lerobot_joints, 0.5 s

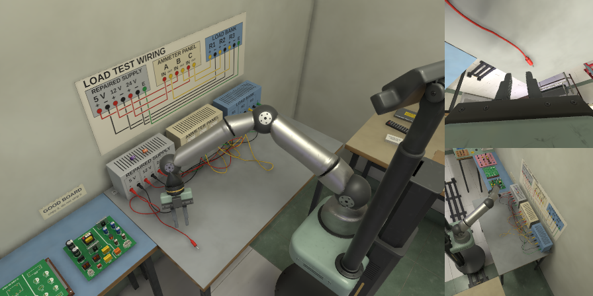R joints -7 59 50 77 -14 67 -96, 459 412 887, -43 26 -87, -58 -81 4, 26. Torso joints 489. Base. Camera -112 799 1868, 51 -54 -67, -73 -68 -1
{"j1.pos": -6.8, "j2.pos": 59.3, "j3.pos": 49.8, "j4.pos": 77.2, "j5.pos": -13.8, "j6.pos": 66.5, "j7.pos": -95.6, "grip.pos": 24, "t1.pos": 488.6, "forward.pos": 0.0, "left.pos": 0.0, "turn_left.pos": 0.0}

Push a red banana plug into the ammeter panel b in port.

{"j1.pos": -10.2, "j2.pos": 63.4, "j3.pos": 52.4, "j4.pos": 75.2, "j5.pos": -20.9, "j6.pos": 76.0, "j7.pos": -114.5, "grip.pos": 24, "t1.pos": 488.6, "forward.pos": 0.0, "left.pos": 0.1, "turn_left.pos": 0.0}
